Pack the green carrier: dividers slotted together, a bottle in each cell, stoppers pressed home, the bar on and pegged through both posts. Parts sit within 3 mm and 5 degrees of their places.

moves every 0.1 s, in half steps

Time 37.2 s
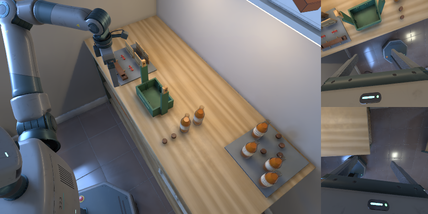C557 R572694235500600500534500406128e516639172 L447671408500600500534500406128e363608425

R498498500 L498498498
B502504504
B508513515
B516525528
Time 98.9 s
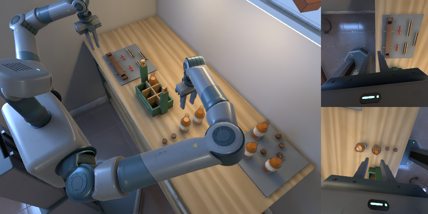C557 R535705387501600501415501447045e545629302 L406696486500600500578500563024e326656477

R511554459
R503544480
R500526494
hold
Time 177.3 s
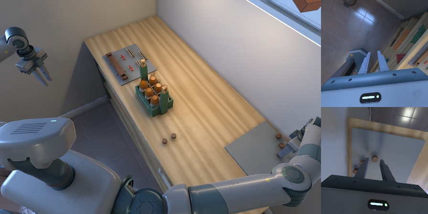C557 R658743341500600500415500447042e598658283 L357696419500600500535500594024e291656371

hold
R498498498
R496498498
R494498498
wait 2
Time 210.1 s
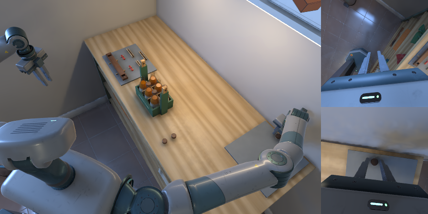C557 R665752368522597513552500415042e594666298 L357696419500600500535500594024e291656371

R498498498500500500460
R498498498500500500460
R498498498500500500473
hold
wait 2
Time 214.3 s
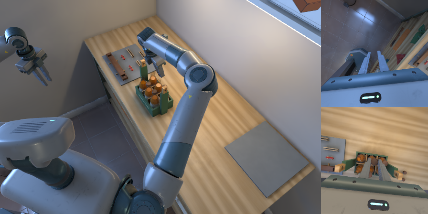C557 R501702439522597513552500415026e536628359 L356696419500600500535500594024e291656371

R475546510
R492542501
R500528498
R500514496
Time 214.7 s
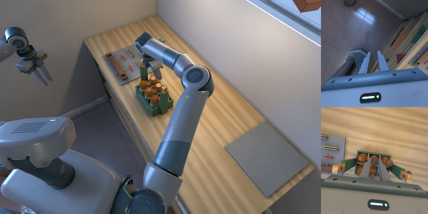C557 R499709440522597514553500415026e534632361 L357696419500600500535500594024e291656371

hold
hold
hold
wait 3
R504498496
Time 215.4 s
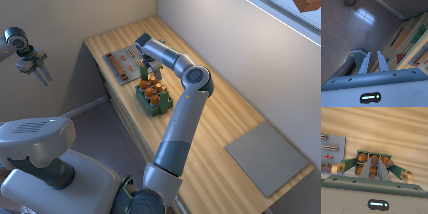C557 R499709440522597514553500415026e534633362 L356696419500600500535500594024e291656371

R506498496
hold
hold
hold
R500508496
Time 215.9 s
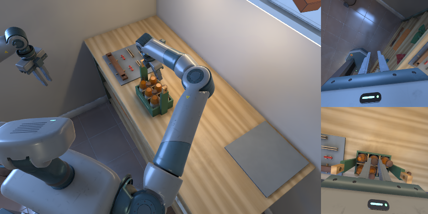C557 R500710440522597514553500415026e534633361 L356696419500600500535500594024e291656371

R500518496
R500526496
R502526498
R502526498
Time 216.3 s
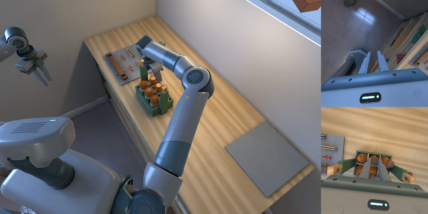C557 R499713440522597514553500415026e534635362 L356696419500600500535500594024e291656371

R502524498
R502524498
R504526498
R504528498
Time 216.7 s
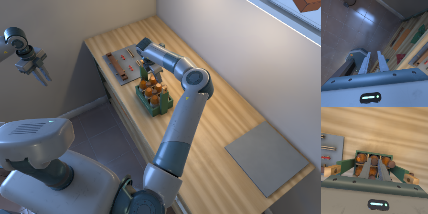C557 R499715440522596514552501415026e534636362 L356696419500600500535500594024e291656371

hold
hold
hold
hold
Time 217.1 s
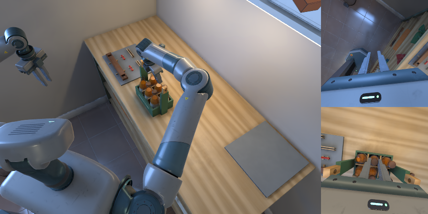C557 R499716440522596514552501415026e534637363 L356696419500600500535500594024e292656372

hold
R504510496
R502500496
R502488496
R502480496
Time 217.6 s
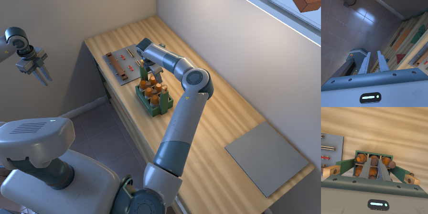C557 R500716440522597514553500415026e534636362 L357697419500600500535500594024e292656372

R500478494
hold
R498488494
hold
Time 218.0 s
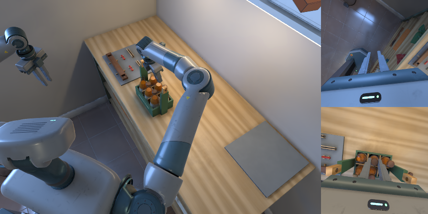C557 R499714440522597514553500415026e535635362 L356696419500600500535500594024e291656371

hold
hold
hold
hold
R502500498
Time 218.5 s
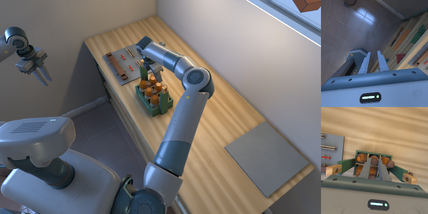C557 R499714440522597514553500415026e535635362 L356696419500600500535500594024e291656371

R502506500
R502510500
R500510498
R500506498
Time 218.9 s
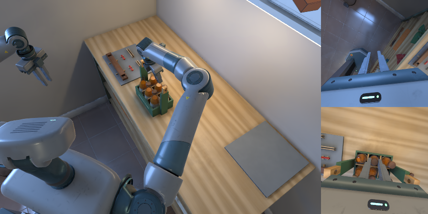C557 R500716440522597513553500415026e534636362 L356696419500600500535500594024e291656371

R500500496500500500516
hold
hold
hold
R500496498
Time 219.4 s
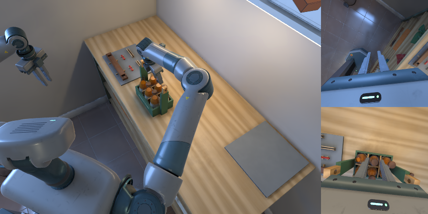C557 R500716440522597513553500415042e534636362 L356696419500600500535500594024e291656371

R500476498
R500452496500502500500
R507440492502510500500
R515440485502520502500e503466486
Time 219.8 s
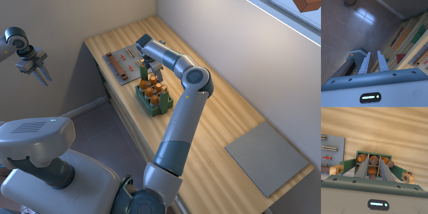C557 R500711440522597513552500415042e534633362 L356696419500600500535500594024e291656371

R532444472504530504500e520464479
R547446457506540506500
R560454442505544508500
R567460433505546510500
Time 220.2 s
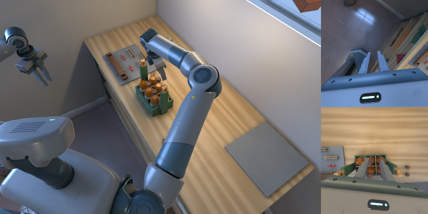C557 R506701435522597512532504405042e540627356 L356696419500600500535500594024e291656371

R570466421503548510500
R567472413503548510500
R561478404501548510500
R554482396501546510500e572480427
